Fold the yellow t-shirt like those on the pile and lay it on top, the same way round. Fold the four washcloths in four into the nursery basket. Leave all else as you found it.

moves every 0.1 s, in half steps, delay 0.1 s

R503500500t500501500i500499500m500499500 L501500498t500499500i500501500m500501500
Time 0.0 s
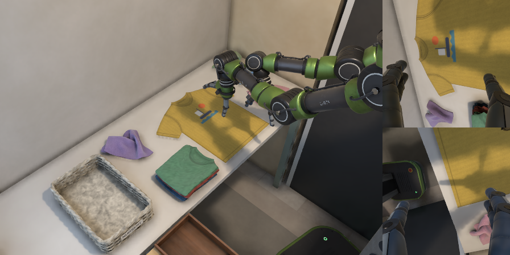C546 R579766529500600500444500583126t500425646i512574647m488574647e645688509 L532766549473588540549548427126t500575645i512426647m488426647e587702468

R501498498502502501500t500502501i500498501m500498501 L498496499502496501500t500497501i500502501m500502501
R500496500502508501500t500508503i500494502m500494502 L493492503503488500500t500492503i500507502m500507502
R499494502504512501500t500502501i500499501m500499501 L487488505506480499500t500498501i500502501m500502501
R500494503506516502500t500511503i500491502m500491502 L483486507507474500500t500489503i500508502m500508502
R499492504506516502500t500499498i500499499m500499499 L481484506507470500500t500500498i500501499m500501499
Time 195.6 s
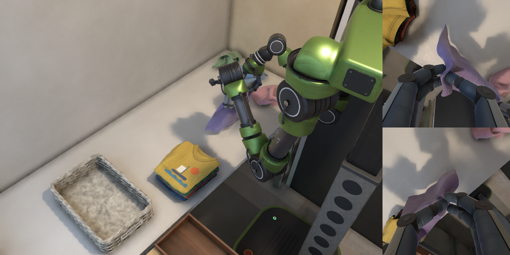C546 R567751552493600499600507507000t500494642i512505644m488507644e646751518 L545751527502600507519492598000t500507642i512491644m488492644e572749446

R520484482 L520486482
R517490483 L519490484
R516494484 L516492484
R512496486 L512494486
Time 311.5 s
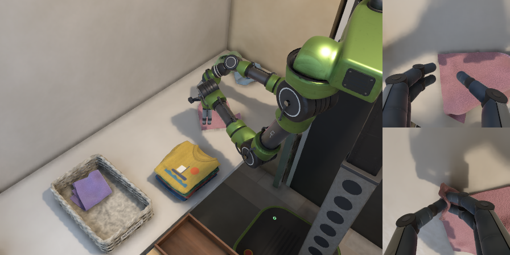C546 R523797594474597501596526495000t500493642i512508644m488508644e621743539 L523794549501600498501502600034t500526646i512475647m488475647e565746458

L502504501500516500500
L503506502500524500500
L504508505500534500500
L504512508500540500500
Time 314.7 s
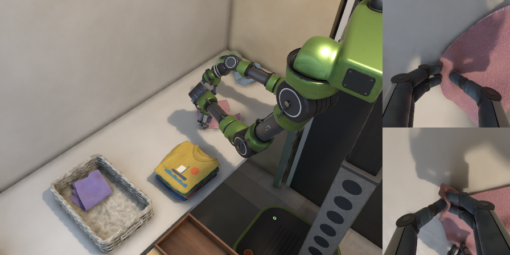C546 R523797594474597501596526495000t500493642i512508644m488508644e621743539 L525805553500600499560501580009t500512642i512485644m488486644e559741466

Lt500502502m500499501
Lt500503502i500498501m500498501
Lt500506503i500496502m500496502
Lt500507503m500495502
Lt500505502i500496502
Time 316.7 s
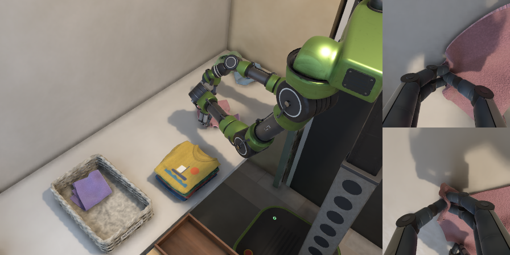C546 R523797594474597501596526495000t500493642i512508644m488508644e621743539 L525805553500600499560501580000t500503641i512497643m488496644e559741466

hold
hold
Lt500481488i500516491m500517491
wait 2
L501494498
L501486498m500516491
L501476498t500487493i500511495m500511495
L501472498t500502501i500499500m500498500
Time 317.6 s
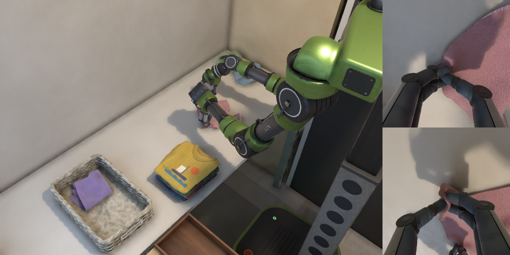C546 R523797594474597501596526495000t500493642i512508644m488508644e621743539 L525804553500600499560501580000t500499640i512498643m488499643e559741466

L501476498500504500500t500513505i500491503m500490503
L501480498500508500500t500514505i500490503m500489503
L502486497500516500500t500513504i500490502m500490502
L502488497500524500500t500508502m500493501
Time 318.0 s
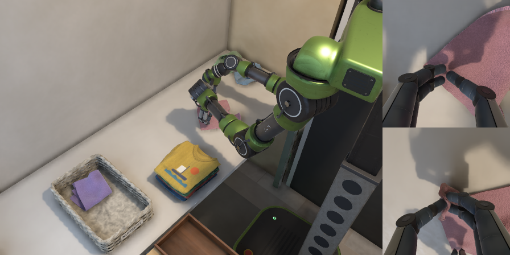C546 R523797594474597501596526495000t500493642i512508644m488508644e621743539 L525800553500600499561501579004t500511644i512490646m488490646e559741466

L503490495500534500500t500505501i500495501m500495501
L503492495500540500500t500505500i500495500m500495500
L505492493500546500500t500504500i500495500m500496500
L505494493500550500500t500504500m500496500
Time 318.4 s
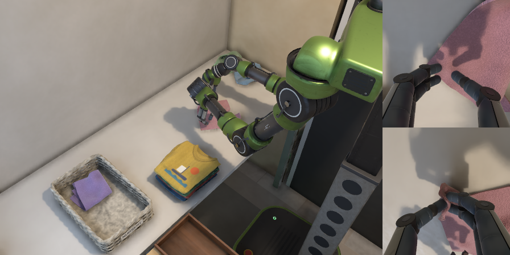C546 R523797594474597501596526495000t500493642i512508644m488508644e621743539 L525799552499600499574501567017t500518645i512483646m488483647e558741467

L504494491500554500500t500504500i500496500m500496500
L503494492500554500500t500504500i500496500m500496500
L504494491500552500500t500504500i500496500m500496500
L506496492500550500500t500504500i500496500m500496500
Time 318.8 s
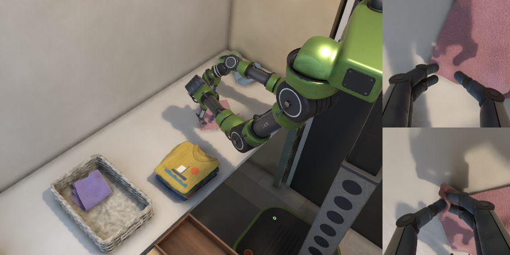C546 R523797594474597501596526495000t500493642i512508644m488508644e621743539 L525798551499600499590502544027t500523645i512479646m488479647e556739470

L505496493500544500500t500503500i500496500m500496500
L503498495500538500500t500504500i500496500m500496500
L503498495498530499500i500497500m500496500
L502498497498522499500
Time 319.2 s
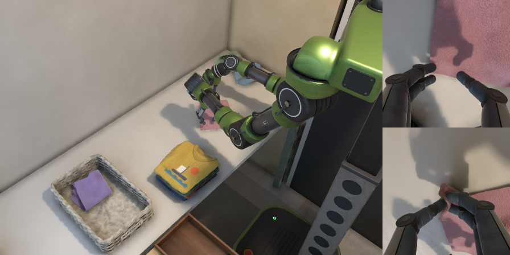C546 R523797594474597501596526495000t500493642i512508644m488508644e621743539 L526798550498600500597502523035t500527646i512474646m488474647e555737473

Lm500499500
Li500499500
hold
hold
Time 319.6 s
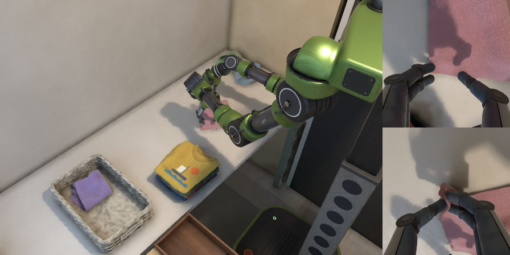C546 R523797594474597501596526495000t500493642i512508644m488508644e621743539 L526797550499600499599501515038t500528646i512473646m488473647e554736474

L500506497
L498512496
L496518495500502500500
L496522495
L498524496
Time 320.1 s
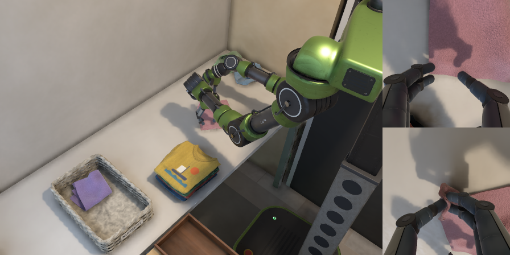C546 R523797594474597501596526495000t500493642i512508644m488508644e621743539 L526799550499600499599501515039t500528646i512473646m488473647e554736474

L500522497
L498520499
L501520498
L500518500
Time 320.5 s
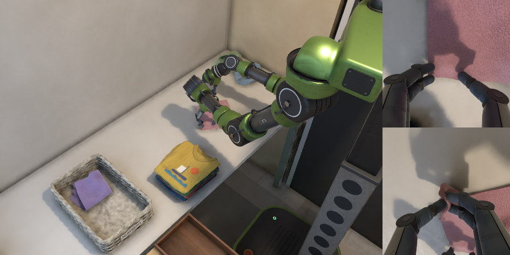C546 R523797594474597501596526495000t500493642i512508644m488508644e621743539 L525802550499600499599501514039t500528646i512473646m488473647e553735475

L501516498
L501512498
L501508498t500501500
L501508498m500499500
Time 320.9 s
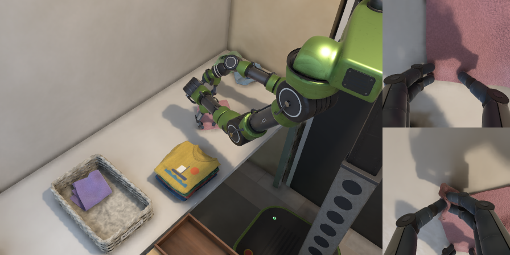C546 R523797594474597501596526495000t500493642i512508644m488508644e621743539 L525804550499600499599501514038t500528645i512473646m488473647e553735475

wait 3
L501506498t500498500i500501500m500502500
Lt500493498i500505499m500506499
Lt500488497i500509498m500509498
Lt500488497i500509498m500509498
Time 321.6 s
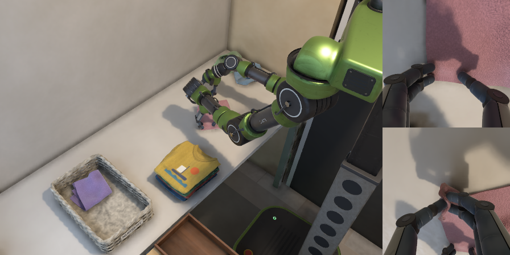C546 R523797594474597501596526495000t500493642i512508644m488508644e621743539 L525805550499600499599501514036t500527645i512474646m488474646e553735475

Lt500494499i500506499
Li500503500m500503500
L502502497501500498500t500501501i500501501m500501501
Li500500501m500500501
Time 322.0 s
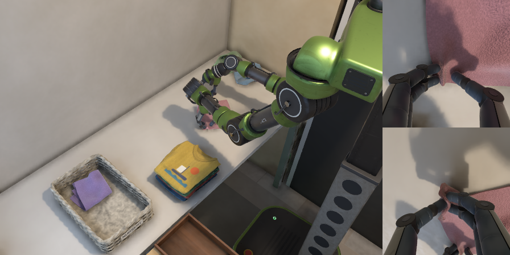C546 R523797594474597501596526495000t500493642i512508644m488508644e621743539 L525805550499600499599501514018t500517642i512482644m488482645e553735475

Lt500504502i500498501m500498501
L502504497500500500500t500506502i500496501m500496501
Lt500504502i500497501m500498501
Lt500504502i500497502m500497502
L501504498m500497502
Lt500500501i500500501m500500501
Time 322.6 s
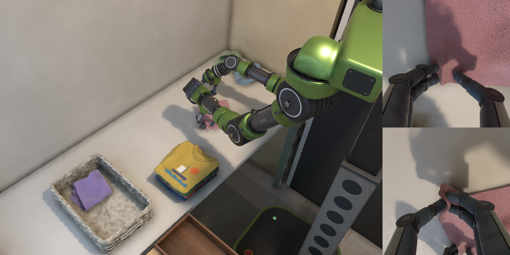C546 R523797594474597501596526495000t500493642i512508644m488508644e621743539 L525805550499600500599501514023t500520645i512480646m488481646e553735475

Lt500492498i500506499m500506499
Lt500485494i500511496m500512496
Lt500482493i500514495m500514495
Lt500489496i500509497m500509497
Lt500498500i500503500m500503500
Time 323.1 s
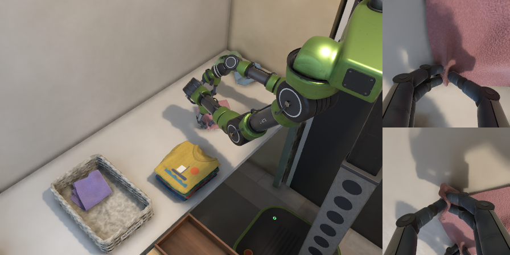C546 R522797594474597501596526495000t500493642i512508644m488508644e621743539 L525805550499600500599501514002t500508641i512489643m488489643e553735475

Lt500501502i500500501m500500501
Lt500502502i500500501
hold
Lt500500501i500501500m500501500
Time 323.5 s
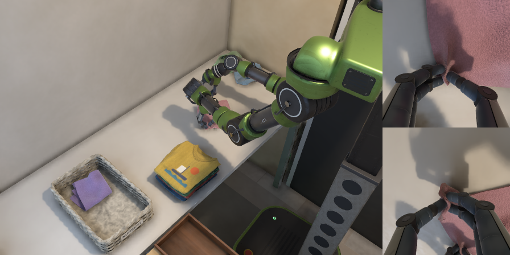C546 R523797594474597501596526495000t500493642i512508644m488508644e621743539 L525805550499600500599501514002t500509643i512489644m488490644e553735475

Lt500498500i500502500m500502500
Lt500493498i500506499m500506499
Lt500491496i500508498m500508498
Lt500488494i500511496m500511496
Lt500486492i500512495m500512495
Lt500485492i500512495m500512495
Lt500482490i500515493m500514493
Lt500478487i500518491m500518491
Lt500477486i500519491
Lm500518491
Lm500518491
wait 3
R503496500501502498500 L504498498
R502490501 L504490498499500502500
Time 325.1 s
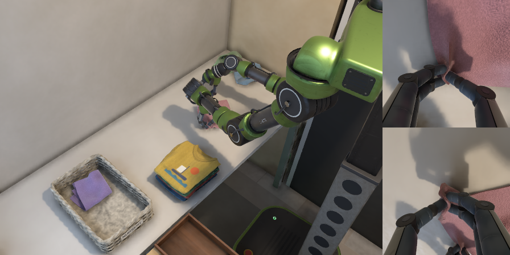C546 R523797594474597501596526495000t500493642i512508644m488508644e621743539 L525805550499600500599501514000t500506642i512492644m488494644e553735475

R503480502501504496500 L507480497499498504500
R505470503500504493500 L508468499500498507500
R508460503500506490500 L512456496499498509500m500518491
R508452503498508489500 L515448496498498510500
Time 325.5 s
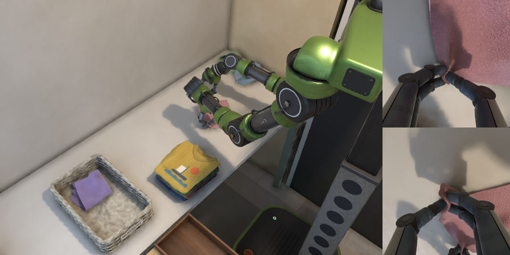C546 R523795595476597502597524493000t500493642i512508644m488508644e621743539 L526803550498600499599503515000t500506642i512492644m488494644e554736474

R509446504498508489500 L515442496496496512500
R509442504498508489500 L515438496498496513500t500477486
R511440505498508489500 L516438494499496512500
R511438505500508490500 L519436494499496512500
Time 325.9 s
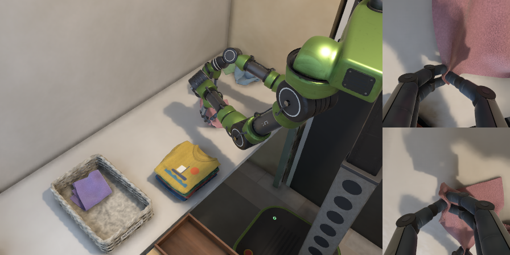C546 R524788596482598502598518490000t500493642i512508644m488508644e620742540 L527794549492600498598509517000t500506642i512492644m488494644e557738472

R514436505499508492500 L521434495502494511500
R515434503500508493500 L525430493504492512500
R518426503499508494500 L527424492507490515500
R523420502499508494500 L531418490510486517500
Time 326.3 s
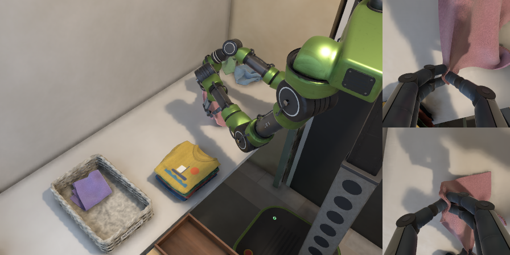C546 R526778597486599502598514485000t500493642i512508644m488508644e618742541 L530784549486599498597514519000t500506642i512492644m488494644e560740470

R528414498500508497500 L534412490515484518500
R532412496500508497500 L540410489516484519500
R535412495500508497500 L542410488518484520500i500519490
R538414495500508497500 L545414488518484520500
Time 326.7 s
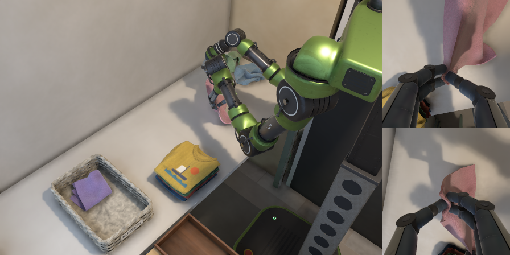C546 R530766597488599502598512481000t500493642i512508645m488508644e618741542 L535771548477597503594522528000t500506642i512492644m488494644e564742467

R541422494500508497500 L545422488519484518500
R541432494500508497500 L545432488516486516500
R543448494501508496500 L547446489514488512500
R543462494501508496500 L547462489509492509500
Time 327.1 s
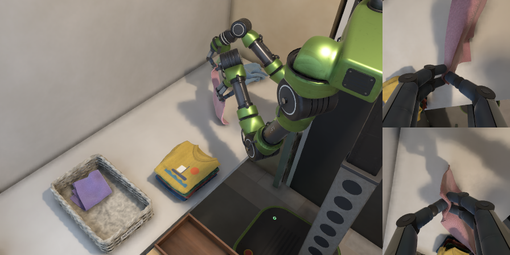C546 R535754596490599502597511477000t500493642i512508645m488508644e617741543 L541759547466594510589528537000t500506642i512493644m488494644e569744463

R545478495498508496500i500481490 L551478490
R548488495498508496500 L556488490502498504500
R555496495 L560496491499500502500
R561498494500506497500 L566498490
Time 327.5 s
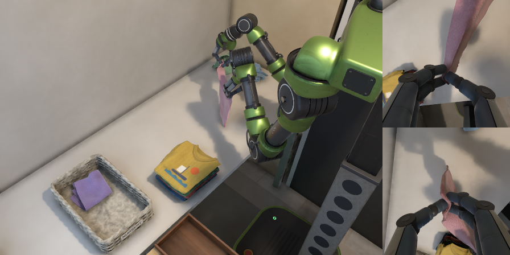C546 R542749595492600502596509473000t500493642i512508645m488508644e619741542 L548754545462592512586529542000t500506642i512493644m488494644e572745462

R565500494501506496500 L569500492497502500500
R565500494501506496500 L570500491
R561502494501506496500 L566502493497502498500
R555500495500506497500 L561502494497502498500
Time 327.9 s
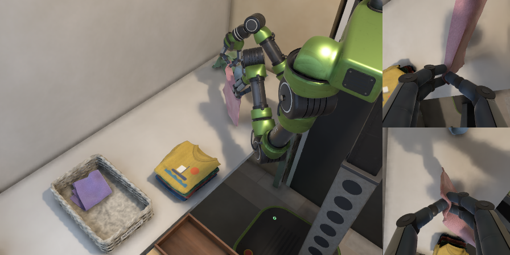C546 R551748594493600502595507470000t500494641i512508645m488508644e624744540 L558754545462592512586530541000t500506642i512493644m488494644e576746461

R545500495m500480490 L548502495
R534500497 L536502494
L523500494
hold
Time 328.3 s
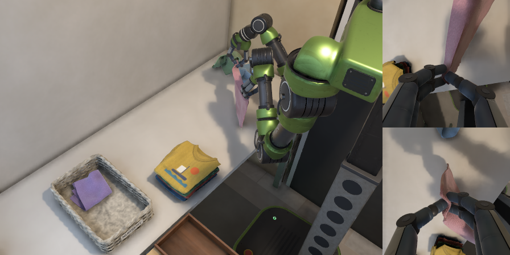C546 R558748593494600502594506468000t500494641i512508644m488508645e627745538 L566754544463592511586530540000t500506642i512493644m488494644e578746460

hold
hold
L501502498
hold
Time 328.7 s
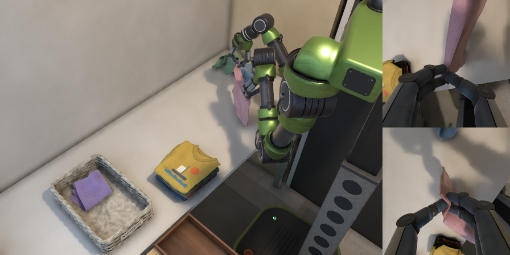C546 R560748593495600502594505468000t500494641i512508644m488508645e628746538 L568754544463592511587530540000t500506642i512493644m488494644e578746460

hold
hold
hold
hold
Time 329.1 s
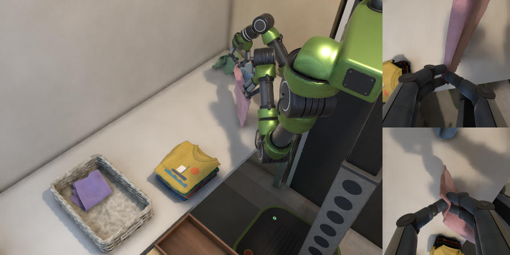C546 R560748593495600502594505468000t500494641i512508644m488508645e628745538 L568754544463592511587530540000t500506642i512493644m488494644e578746460

hold
hold
R497508498500502500500 L498508496498502499500
R492518497500502497500 L493516495497504498500
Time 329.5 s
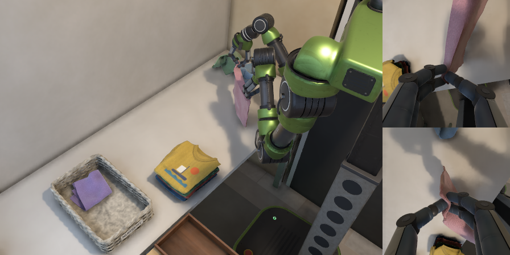C546 R560748593495600502594505468000t500494641i512508644m488508645e628745538 L568754544463592511587530540000t500506642i512493644m488494644e578746460

R482532495 L487530494492506497500
R472544495499500494500 L479542492489506495500
R463556494499500494500 L471552492486508492500
R457562492499500494500 L467558491487508491500
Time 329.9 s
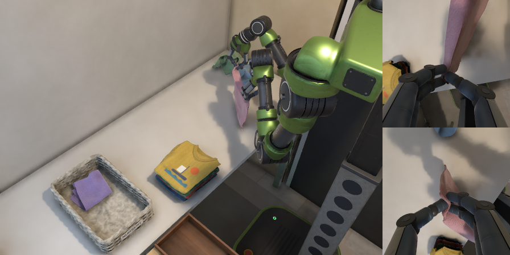C546 R558752593496600501594504467000t500494641i512508644m488508645e628746537 L566757544464593509588530537000t500506642i512493644m488494644e578746460

R455566491499500494500 L464560492487510491500
R454564489 L462560491487508491500
R454560489 L461558490489508492500
R454556489 L461554490490508493500
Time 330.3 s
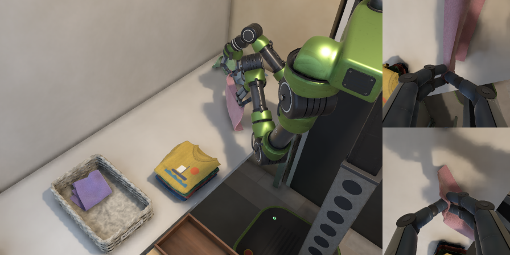C546 R551762592500600500594500467000t500494641i512508644m488508645e626745536 L561765543469595504591528531000t500506642i512492644m488494644e576746459

R452554488 L459550488492508494500
R451552490 L456548489492508494500
R449552489 L452546488493508493500
R446550489502502501500 L449546489493508493500
